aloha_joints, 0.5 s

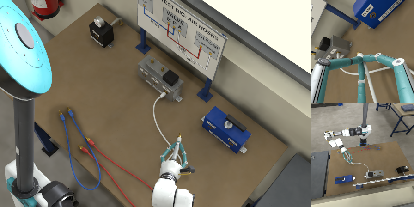R joints 128 97 -90 128 -88 47 8, 595 -273 102, 78 38 -50, -45 -22 -86, 1, tips 0 -4 198, 7 4 200, -8 3 200. Torso joints 136. Base. Camera 82 -546 1556, 36 28 -89, 66 -75 3
[2.228, 1.698, -1.578, 2.233, -1.529, 0.827, 0.139, 0.01, 0.000, -0.004, 0.198, 0.007, 0.004, 0.200, -0.008, 0.003, 0.200, 0.136, 0.000, 0.000, 0.000]

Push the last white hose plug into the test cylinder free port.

[2.134, 1.816, -1.564, 2.150, -1.802, 0.741, 0.333, 0.00, 0.000, -0.003, 0.198, 0.002, 0.001, 0.198, -0.002, 0.001, 0.198, 0.136, 0.000, 0.000, 0.000]
